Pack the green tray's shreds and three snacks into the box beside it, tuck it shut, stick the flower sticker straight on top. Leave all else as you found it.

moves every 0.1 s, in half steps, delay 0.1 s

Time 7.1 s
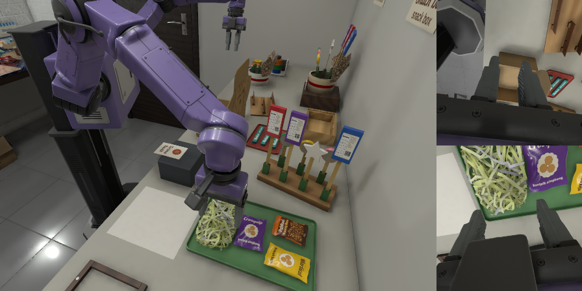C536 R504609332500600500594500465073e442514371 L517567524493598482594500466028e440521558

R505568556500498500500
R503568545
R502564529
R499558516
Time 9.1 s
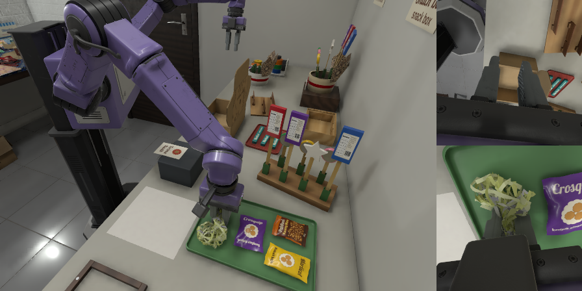C536 R504628342500600500594500467019e446519367 L517568525493598482594500466028e440522558

Re455530424
Re455538426
Re453544426
Re455554426
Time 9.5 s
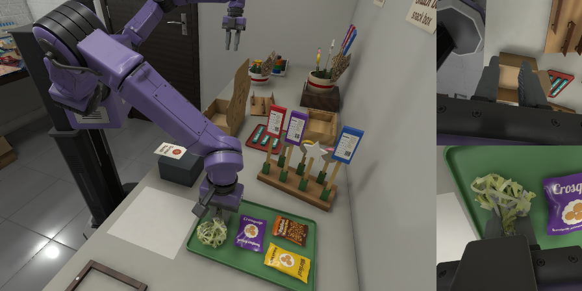C536 R504628342500600500594500467019e439523355 L517567525493598482594500466028e440521558

Re455560428
Re456570430
Re458578435
Re461586439
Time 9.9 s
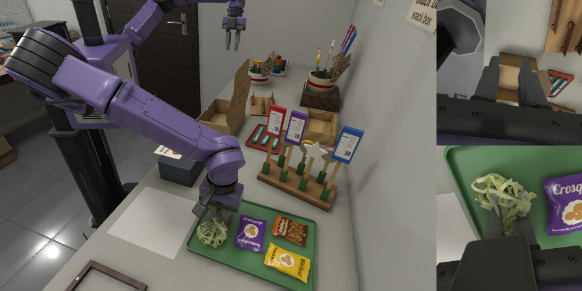C536 R504628342500600500594500467019e432532344 L517567525493598482594500466028e440522558

Re464590446
Re469594453
R502504498e474594461
Re478588470
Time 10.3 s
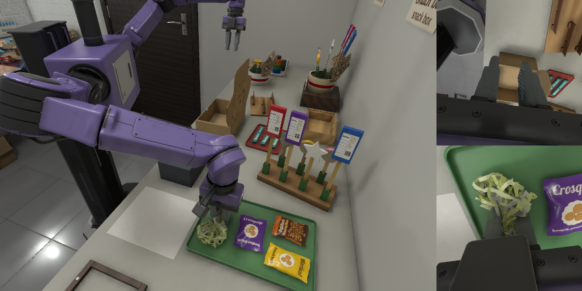C536 R504628342500600500594500467019e426545335 L517567525493598482594500466028e440521558

R501504496e481576479
Re486562486
Re490556488
R499500496
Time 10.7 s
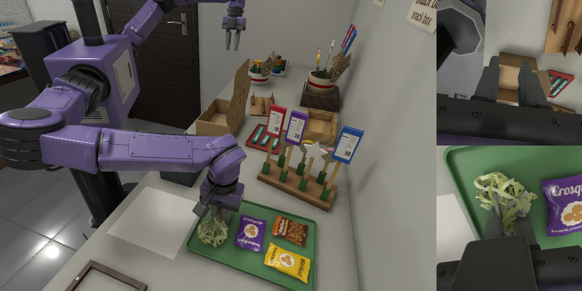C536 R505628342500600500594500467019e423558331 L517567525493598482594500466028e440522558

R497482491
R496456489
R492418485
R488388484
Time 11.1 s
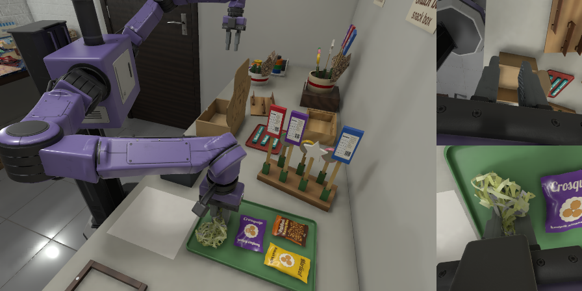C536 R504626341500600500594500467019e422562330 L517567524493598482594500466028e440521558

R483368489498500498500
R481360503
R478362525498500498500e500490500
R478368549498500498500e506482503
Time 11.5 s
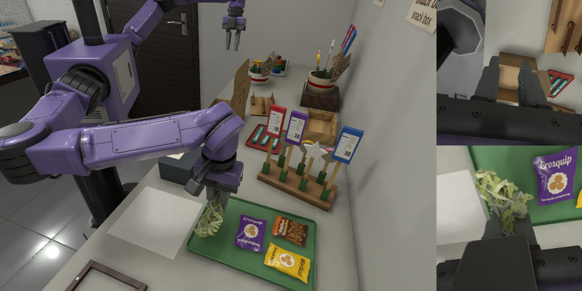C536 R502607340501600500594499467019e419562330 L517567524493598482594500466028e440521558

R478382577498500498500e509470506
R477394604498500498500e517452511
R478408626498500498500
R477422642498500498500
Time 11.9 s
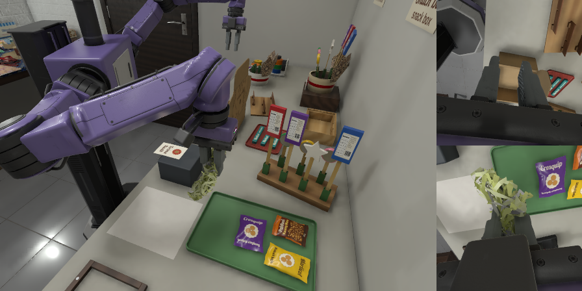C536 R499587350503600499594497466019e420558330 L517567524493598482594500466028e440521558

R478434652498500498500
R477444658498500498500
R476452660
R478456663500500498500e540416551
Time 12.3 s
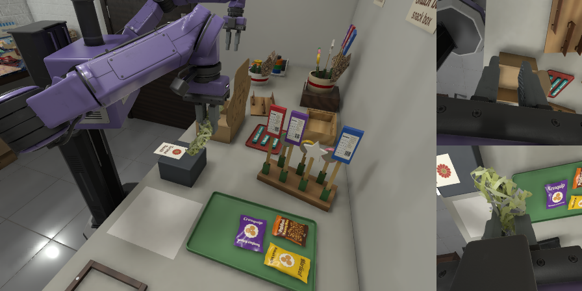C536 R496575373505600498594494467019e424547334 L517567525493598482594500466028e440521558

R478464665501500496500e543418558
R477474667e546422566
R476494660501500496500e546428570
R475514654e548440570
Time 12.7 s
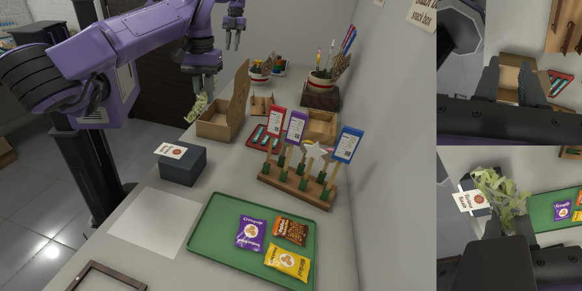C536 R492569399507600497594492467019e431533343 L517567525493598482594500466028e440521558

R483532643e551452573
R495542635500500498500e557462576
R513542634e560460593
R533538637501500496500
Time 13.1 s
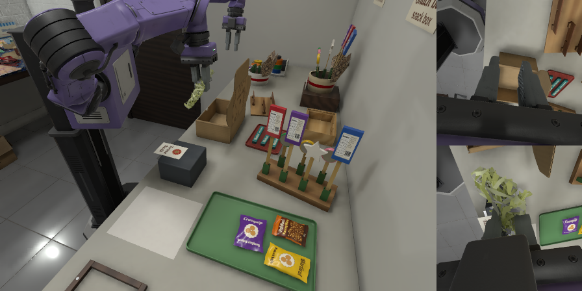C536 R490572422508600496594491466019e439524355 L517567525493598482594500466028e440522558

R546544631
R555554622
R562574609
R563588599e574534595
